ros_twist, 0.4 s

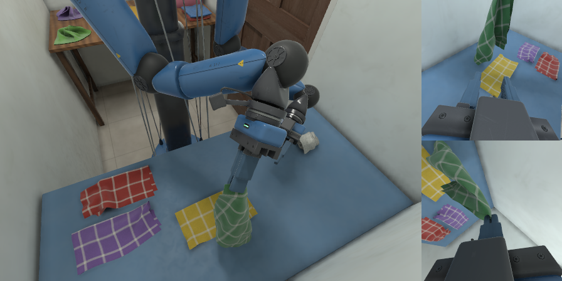R 554 15 1091, 49 -50 -71, 83 3 56, 2. L 437 197 929, 51 -76 -39, -83 -56 1, 41. Base. Camera 694 -95 1444, -57 22 -79, 33 94 2

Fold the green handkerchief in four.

right_twist: {linear: {x: -0.009, y: -0.023, z: -0.002}, angular: {x: -0.37, y: 0.02, z: -0.16}}
right_gripper: {position: 0.000}
left_twist: {linear: {x: -0.022, y: -0.062, z: -0.013}, angular: {x: 0.05, y: 0.00, z: 0.16}}
left_gripper: {position: 0.041}
cmd_vel: {linear: {x: 0.000, y: 0.000}, angular: {z: 0.000}}
